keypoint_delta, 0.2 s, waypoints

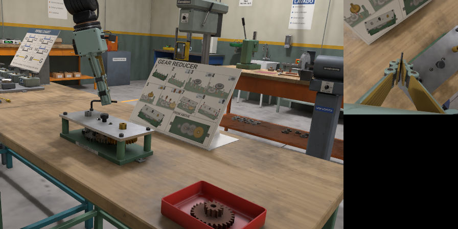R -222 229 1091, 26 97 1, 3 0 -100, 4. Base. Camera 356, 2 24 97, 100 -7 0

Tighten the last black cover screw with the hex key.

R500492500500499498501499507 B500500500
